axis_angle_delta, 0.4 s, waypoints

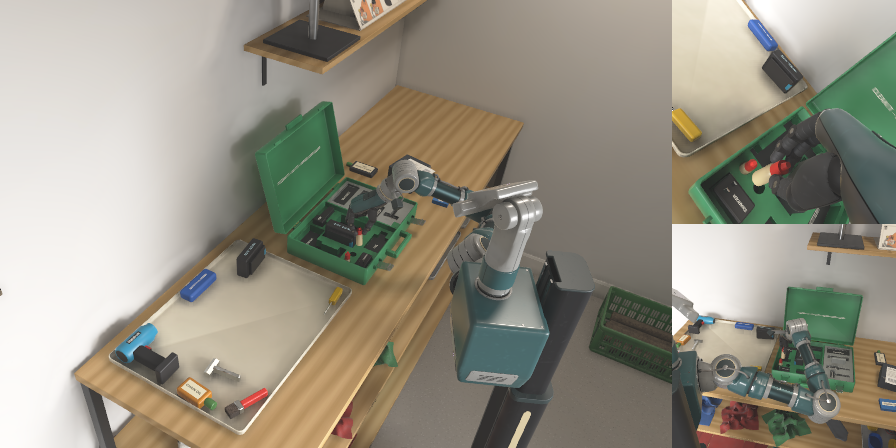R 329 -437 161, 1 2 -100, 100 -1 1, 8, tips 15 36 124, 24 60 125, 7 57 125, -11 43 56, -22 42 51. Base. Camera 384 950 1284, 1 -78 -62, -100 -7 7

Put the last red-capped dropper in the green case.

position: 1.1 -3.0 -1.7; rotation: 0.02 0.06 1.00 8.2; gripper: 0.0; thumb: 0.0 1.2 -0.4; index: -0.2 -0.7 -0.2; middle: 0.0 -0.6 -0.3; ring: 0.0 0.0 0.0; little: 0.0 0.0 0.0
base: 0.0 0.0 0.0
